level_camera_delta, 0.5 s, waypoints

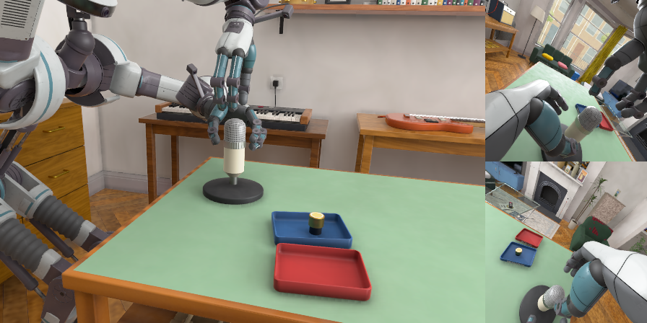R -10 105 808, 1 100 0, -32 1 -95, 65, tips 22 15 153, 30 101 155, 6 101 154. L -12 207 876, 2 44 -90, -100 0 -2, 68, tips 21 -14 153, 30 -102 155, 6 -102 154. Camera 323, 1 29 96, 100 -3 0

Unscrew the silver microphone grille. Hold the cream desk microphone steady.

R502549509500507500485t500514498i500490499m500494499 L499524462500500500494t501497500i500503500m500502500
